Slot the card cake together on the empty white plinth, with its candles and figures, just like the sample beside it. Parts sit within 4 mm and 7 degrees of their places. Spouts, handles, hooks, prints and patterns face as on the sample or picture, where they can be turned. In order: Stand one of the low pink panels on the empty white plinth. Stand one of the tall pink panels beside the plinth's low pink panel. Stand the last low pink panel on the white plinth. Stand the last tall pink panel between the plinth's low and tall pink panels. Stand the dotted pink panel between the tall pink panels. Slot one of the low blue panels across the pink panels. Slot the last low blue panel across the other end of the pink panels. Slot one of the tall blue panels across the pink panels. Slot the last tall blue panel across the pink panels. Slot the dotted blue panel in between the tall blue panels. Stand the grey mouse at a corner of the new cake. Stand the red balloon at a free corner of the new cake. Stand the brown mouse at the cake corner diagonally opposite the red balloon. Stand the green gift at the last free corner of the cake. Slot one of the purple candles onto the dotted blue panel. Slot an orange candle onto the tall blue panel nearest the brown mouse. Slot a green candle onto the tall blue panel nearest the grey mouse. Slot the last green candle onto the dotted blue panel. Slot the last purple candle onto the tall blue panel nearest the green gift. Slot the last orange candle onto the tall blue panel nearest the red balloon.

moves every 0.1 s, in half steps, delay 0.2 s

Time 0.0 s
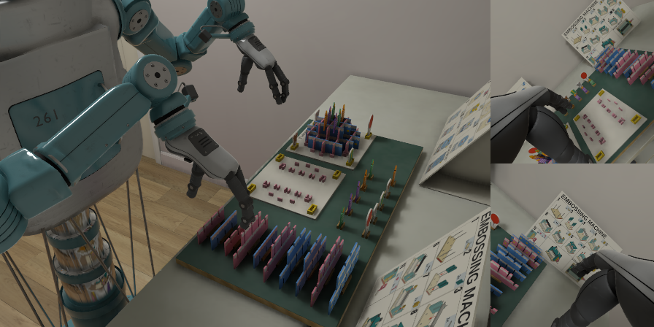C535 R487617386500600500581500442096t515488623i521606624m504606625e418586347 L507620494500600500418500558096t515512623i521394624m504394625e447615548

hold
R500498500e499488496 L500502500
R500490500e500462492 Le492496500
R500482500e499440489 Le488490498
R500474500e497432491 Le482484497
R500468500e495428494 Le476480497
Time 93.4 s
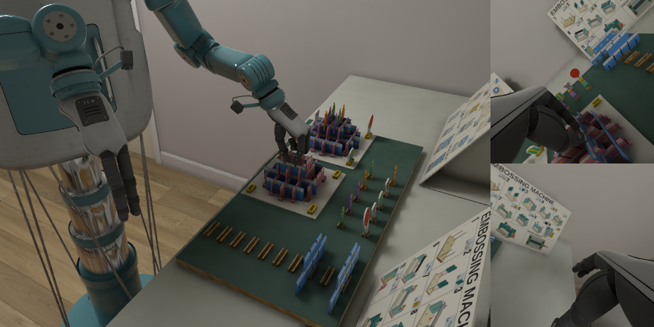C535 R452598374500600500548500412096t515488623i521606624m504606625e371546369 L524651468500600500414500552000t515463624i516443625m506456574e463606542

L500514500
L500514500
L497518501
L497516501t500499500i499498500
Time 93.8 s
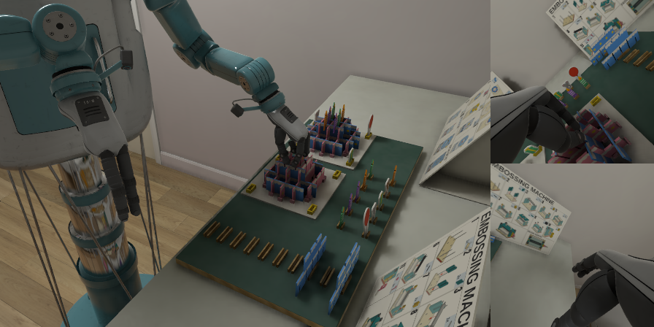C535 R452598374500600500548500412096t515488623i521606624m504606625e371546369 L524653468501600500414501552000t515464624i516444626m506456574e463606541

L499510504
L499506504i499497500
L499504502
L499504502
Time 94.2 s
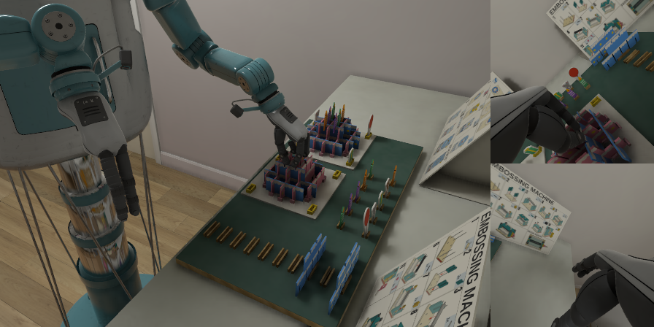C535 R452598374500600500548500412096t515488623i521606624m504606625e371546369 L524653468501600500414501552000t515464624i516444625m506456574e462606541

hold
hold
L502496494t500502501i499497501
L502488480t500503501
L505484449
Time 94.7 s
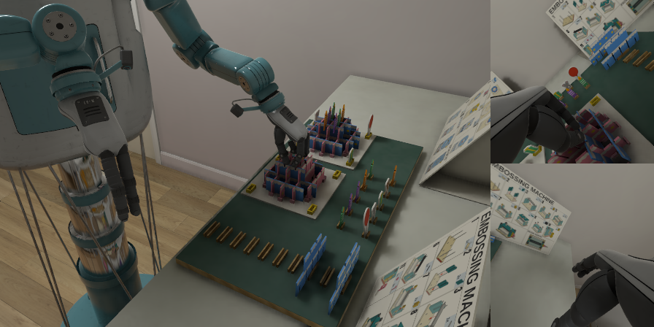C535 R452598374500600500548500412096t515488623i521606624m504606625e371546369 L524653468500600500414500552000t515463624i516443625m506456574e463606541

L508486421t500501500i500500499
L509492404i500501499
L509496398t500500499
L509500398
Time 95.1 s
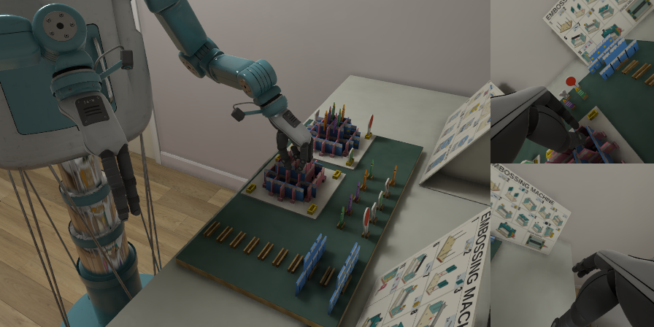C535 R452598374500600500548500412096t515488623i521606624m504606625e371546369 L525650456500600500414500552002t515465625i516441626m506456574e467610534

L509502396
L509502396
L509502396
L509504398
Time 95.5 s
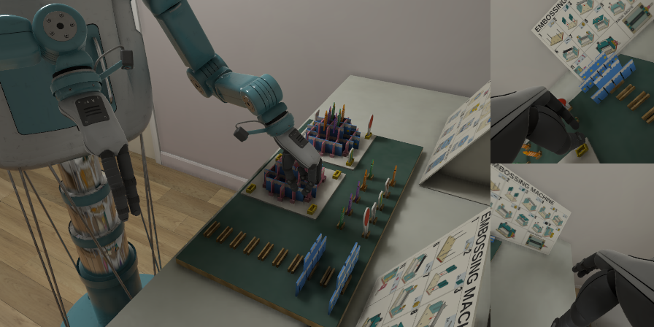C535 R452598374500600500548500412096t515488623i521606624m504606625e371546369 L527651435500600501414500552001t515465624i516441625m506456574e474615515

L509506398
L508506402
L506506408
L504508432
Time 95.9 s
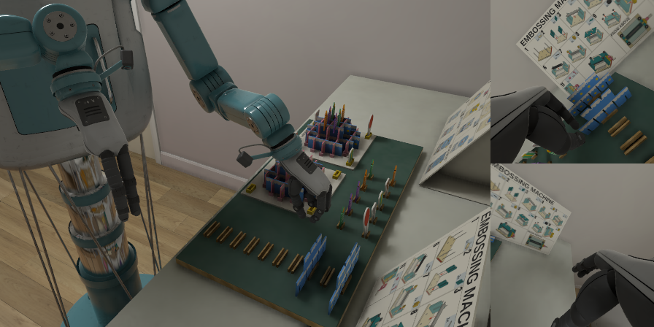C535 R452598374500600500548500412096t515488623i521606624m504606625e371546369 L529652414500600501414499552001t515465624i516441625m506456574e478616494

L502508459
L502506482
hold
hold
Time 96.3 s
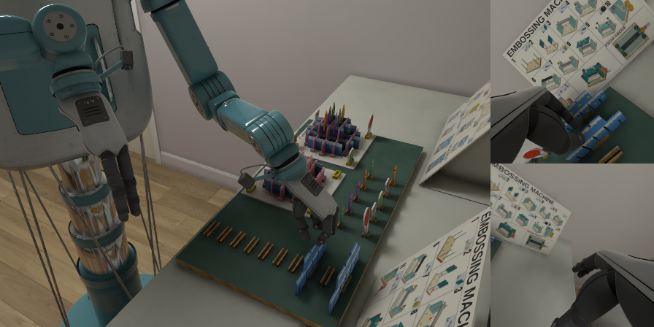C535 R452598374500600500548500412096t515488623i521606624m504606625e371546369 L529653401500600501414500552001t515465624i516441625m506456574e479614481

hold
L500506500
L502512501
L500520500
L500524500
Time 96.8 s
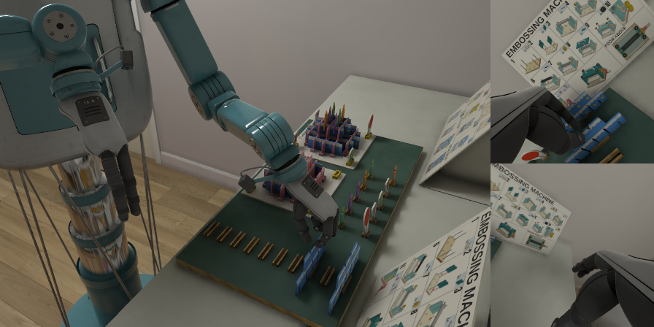C535 R452598374500600500548500412096t515488623i521606624m504606625e371546369 L529654401500600500414500552001t515465624i516441625m506456574e479614480

L500522500
L500516500
hold
hold
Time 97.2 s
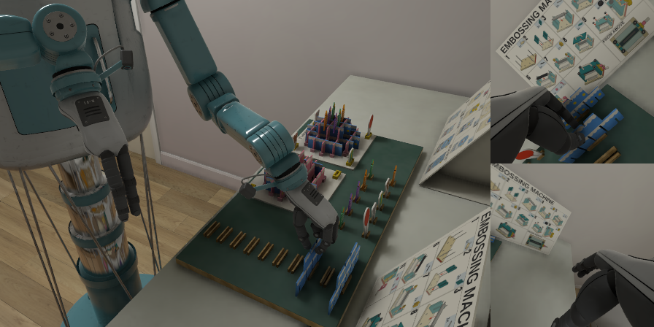C535 R452598374500600500548500412096t515488623i521606624m504606625e371546369 L530658401500600500414500552001t515465624i516441625m506456574e478614480

hold
L500500500500498500500t500496500i500504500
hold
Lt500496500i500504500
Lt500496500i500505500
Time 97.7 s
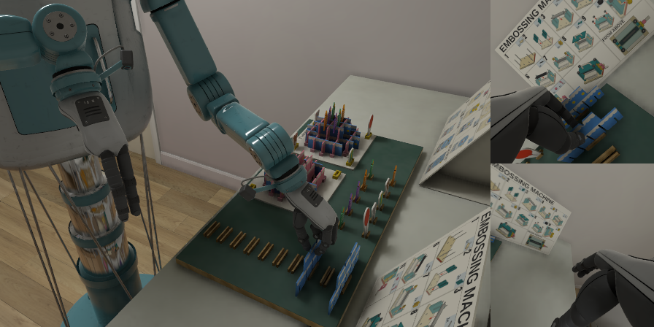C535 R452598374500600500548500412096t515488623i521606624m504606625e371546369 L529659401500600500414500551000t515464624i516443625m506456574e478614480

Lt500496500
Lt500499500i500502499
L500498500t501496498i501505497m500500499
L499494502500502500500t501493497i501507497m500500497
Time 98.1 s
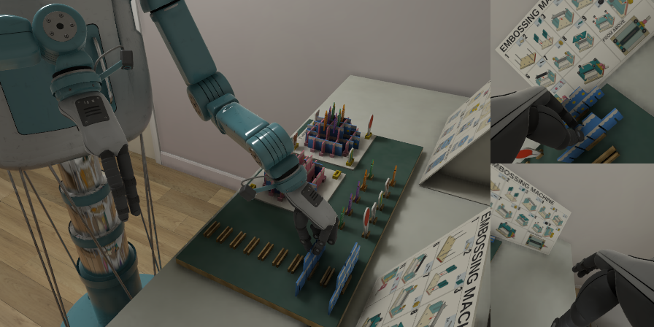C535 R452598374500600500548500412096t515488623i521606624m504606625e371546369 L530659401500600500414500551000t515461625i516446626m506456574e478614480

L501480504
L500468513498506499500i501507498m500500497
L500454540497520501500m500500497
L503448570498536499500m500500497
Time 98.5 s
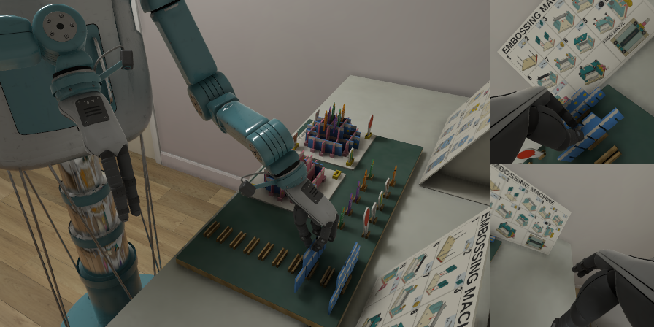C535 R452598374500600500548500412096t515488623i521606624m504606625e371546369 L530656402500600500415500552000t515460624i516447625m506456571e478614480

L502450593498550499500t501493498m500500497e545484623
L501458603498556499500
L502466607497558501500m500500497
L501470609497560501500
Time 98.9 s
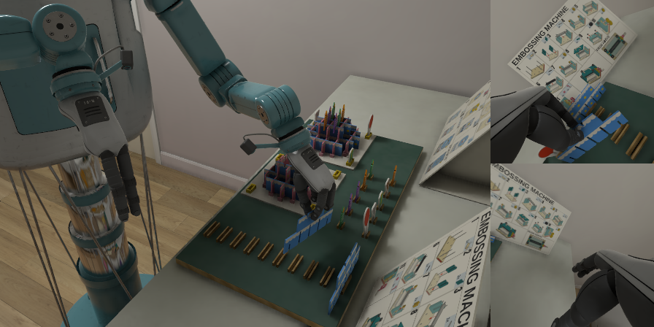C535 R452598374500600500548500412096t515488623i521606624m504606625e371546369 L530646416501600498432502573000t515460624i516447625m506456568e484613497

L501472611497560501500
L501474611498560499500m500500497e518426610
L503476610498560499500e507432592
L505478611497560501500e500442573
